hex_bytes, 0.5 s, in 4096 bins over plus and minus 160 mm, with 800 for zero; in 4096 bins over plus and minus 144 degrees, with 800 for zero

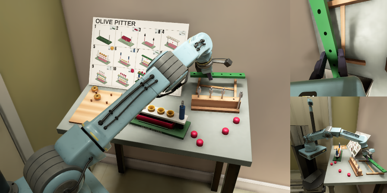R 264 678 994, 36 91 21, -9 26 -96, 29. Base. Camera 736, -2 62 79, 100 3 0

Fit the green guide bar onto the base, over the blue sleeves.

877B5D3A17EF813835AC0800800800
